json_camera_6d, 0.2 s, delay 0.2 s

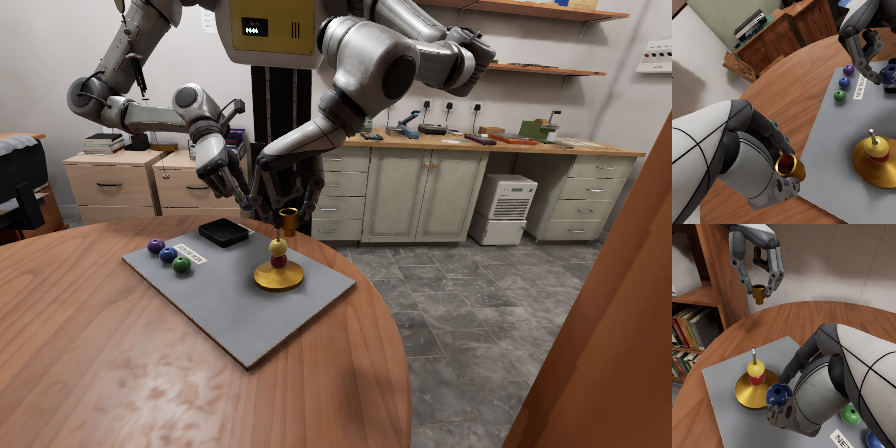R -190 -55 640, 48 79 38, 2 42 -91, 16, tips 15 27 134, 17 71 136, 7 48 68, -11 47 60. L -69 -13 451, -6 90 43, 98 -3 20, 22, tips 15 -32 134, 25 -71 135, 7 -68 135, -11 -47 60. Base. Camera 392, 6 -90 -43
{"right": {"position": [-0.190, -0.055, 0.640], "rotation": [0.880, -0.440, -0.181, 0.025, 0.423, -0.906], "gripper": 0.016, "thumb": [0.015, 0.027, 0.134], "index": [0.017, 0.071, 0.136], "middle": [0.007, 0.048, 0.068], "ring": [-0.011, 0.047, 0.060]}, "left": {"position": [-0.069, -0.013, 0.451], "rotation": [-0.194, -0.435, 0.879, 0.979, -0.028, 0.202], "gripper": 0.022, "thumb": [0.015, -0.032, 0.134], "index": [0.025, -0.071, 0.135], "middle": [0.007, -0.068, 0.135], "ring": [-0.011, -0.047, 0.060]}, "base": [0.000, 0.000, 0.000]}

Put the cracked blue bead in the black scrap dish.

{"right": {"position": [-0.250, -0.039, 0.712], "rotation": [0.913, -0.400, -0.083, 0.106, 0.427, -0.898], "gripper": 0.001, "thumb": [0.016, 0.040, 0.131], "index": [0.018, 0.058, 0.132], "middle": [0.007, 0.048, 0.068], "ring": [-0.011, 0.047, 0.060]}, "left": {"position": [-0.069, -0.013, 0.451], "rotation": [-0.194, -0.435, 0.879, 0.979, -0.028, 0.202], "gripper": 0.007, "thumb": [0.015, -0.042, 0.132], "index": [0.024, -0.065, 0.133], "middle": [0.006, -0.064, 0.133], "ring": [-0.011, -0.047, 0.060]}, "base": [0.000, 0.000, 0.000]}
